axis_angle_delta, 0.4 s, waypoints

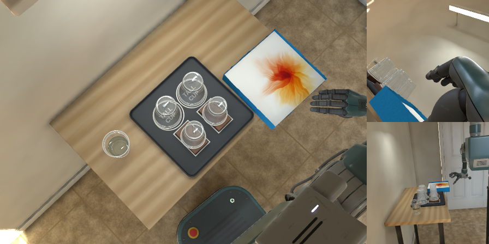R 208 -407 88, 65 61 -46, 19 45 87, 86, tips 15 -5 125, 20 95 127, 4 98 125, -13 98 122, -28 99 105. Base. Camera 225 106 1224, 17 -15 -97, -62 -78 1

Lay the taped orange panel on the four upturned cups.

position: 0.1 0.3 -4.5; rotation: 0.45 -0.21 -0.87 32.4; gripper: 8.6; thumb: 0.0 0.0 0.0; index: 0.0 0.5 -0.2; middle: 0.0 0.1 0.0; ring: 0.0 0.0 0.0; little: 0.0 -0.1 0.1
base: -0.1 -0.1 0.0
